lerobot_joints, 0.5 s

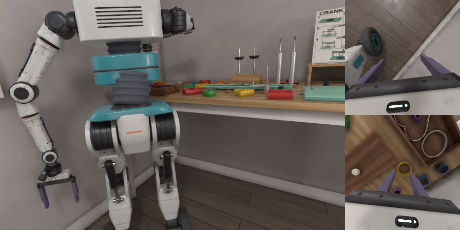R joints 97 28 -100 84 -85 83 -120, 526 -138 912, 3 0 -100, 8 100 0, 53. L joints -6 40 -78 49 12 -9 69, 40 401 361, 0 0 -100, 0 100 0, 128. Torso joints 344. Base. Camera -868 -26 988, 95 -17 -26, -20 -98 -7
{"right_j1.pos": 96.9, "right_j2.pos": 28.1, "right_j3.pos": -99.9, "right_j4.pos": 84.1, "right_j5.pos": -84.9, "right_j6.pos": 83.3, "right_j7.pos": -120.3, "right_grip.pos": 42, "left_j1.pos": -6.2, "left_j2.pos": 39.7, "left_j3.pos": -77.5, "left_j4.pos": 48.7, "left_j5.pos": 11.7, "left_j6.pos": -8.8, "left_j7.pos": 68.9, "left_grip.pos": 100, "t1.pos": 344.4, "forward.pos": 0.0, "left.pos": 0.0, "turn_left.pos": 0.0}

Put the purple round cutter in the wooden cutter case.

{"right_j1.pos": 94.0, "right_j2.pos": 19.3, "right_j3.pos": -99.9, "right_j4.pos": 60.4, "right_j5.pos": -91.0, "right_j6.pos": 77.2, "right_j7.pos": -131.1, "right_grip.pos": 42, "left_j1.pos": -6.3, "left_j2.pos": 39.7, "left_j3.pos": -77.4, "left_j4.pos": 48.8, "left_j5.pos": 11.6, "left_j6.pos": -8.8, "left_j7.pos": 68.9, "left_grip.pos": 100, "t1.pos": 344.4, "forward.pos": -0.1, "left.pos": 0.1, "turn_left.pos": 0.0}
